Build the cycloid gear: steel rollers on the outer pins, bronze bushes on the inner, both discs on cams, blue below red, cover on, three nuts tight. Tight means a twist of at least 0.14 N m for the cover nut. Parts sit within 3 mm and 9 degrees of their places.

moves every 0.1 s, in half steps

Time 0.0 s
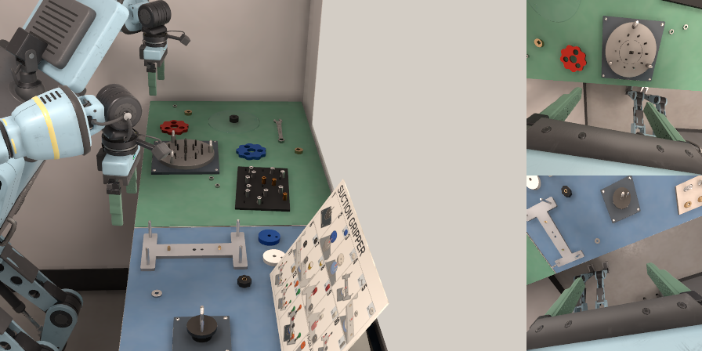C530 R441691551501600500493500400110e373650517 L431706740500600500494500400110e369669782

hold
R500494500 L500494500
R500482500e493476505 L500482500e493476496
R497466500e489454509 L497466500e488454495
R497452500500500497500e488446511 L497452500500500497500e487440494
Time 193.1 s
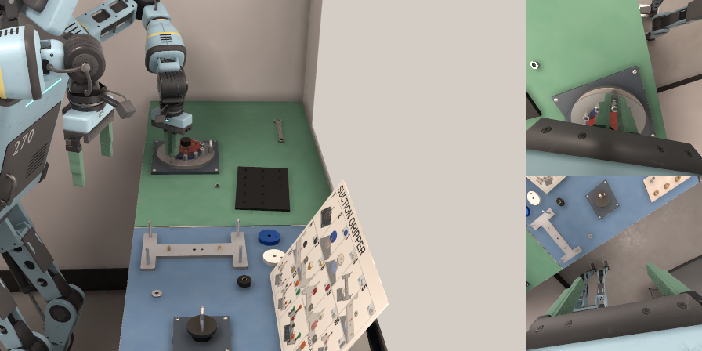C530 R429664542501600500477500403110e354617527 L445746712500600500412500547012e419651772

L503500500500610500500
L503500500500610500500
L503500500498606499500
L503500500498582499500
L503500500500556497500
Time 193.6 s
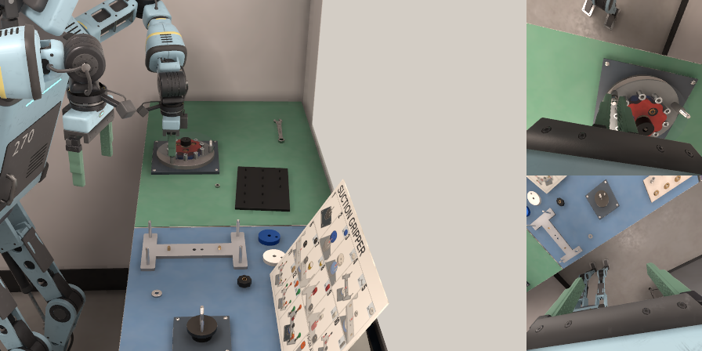C530 R429664542501600500477500403110e354617527 L445746712499600500498500600012e420649771

L503500500500544497500e499504502
L503500500498542499500
L503500500500542500500
L501500498500538500500
L500500500500524500500
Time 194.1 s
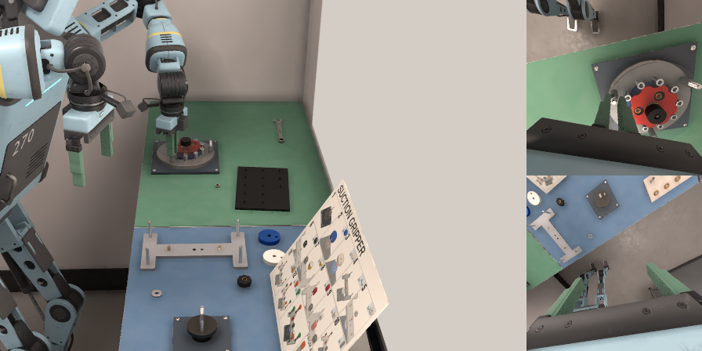C530 R429664542501600500477500403110e354617527 L446746712500600500536500593013e420649771

hold
hold
L500500500500502500500
hold
L500500500500502500515
L500500500500500500507
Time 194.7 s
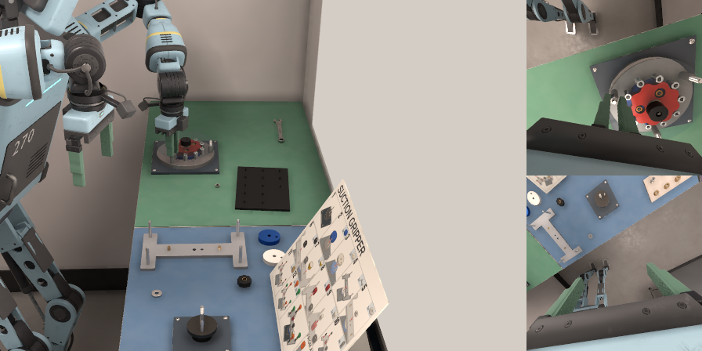C530 R429664542501600500477500403110e354617527 L446746712500600500540500592014e420649771

hold
hold
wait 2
L500476500
L504454498500492500528
L519456487500464500500
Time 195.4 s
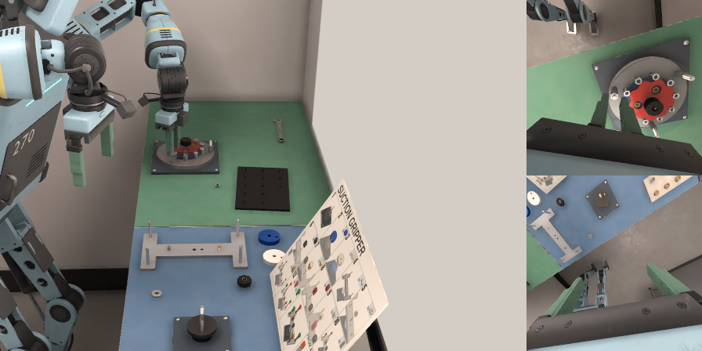C530 R429664542501600500477500403110e354617527 L446741712500600500537500593021e417647772

L537468475500436500500
L546482469502420501500
L549494466502412501500
L549500466500410500500
L547500467498412499500
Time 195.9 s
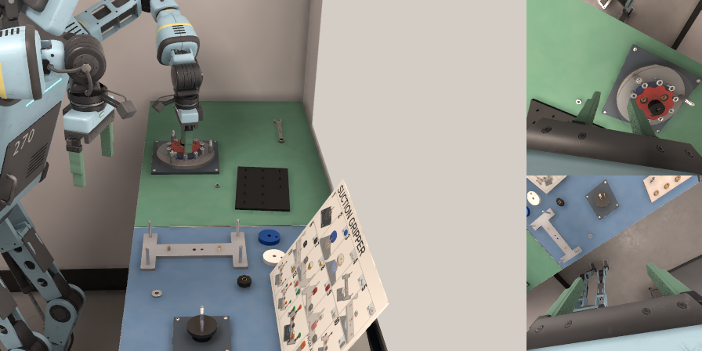C530 R429665542501600500477500403110e354617527 L457737705500600500473499596048e426641760

L549502469500412500500
L550502467500412500500e533498453
L549504466501412498500e531516466
L549508466501412498500e533536474
L549518469500412500500e532544479
